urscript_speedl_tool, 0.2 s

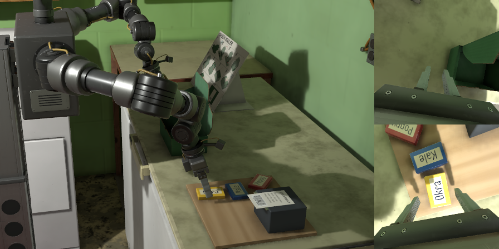R 71 825 1425, 31 95 4, 14 -1 -99, 87. L -80 747 2000, 39 92 -4, 23 -14 -96, 30. Base. Camera 870, 1 40 92, 100 -1 0

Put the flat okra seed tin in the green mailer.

speedl(in_tool([-0.016, 0.003, 0.049, 0.00, 0.00, 0.00]), a=5) # right
rq_move(54) # right
speedl(in_tool([0.000, 0.000, 0.000, 0.00, 0.00, 0.00]), a=5) # left
rq_move(186) # left
set_base([0.000, 0.000, 0.00])
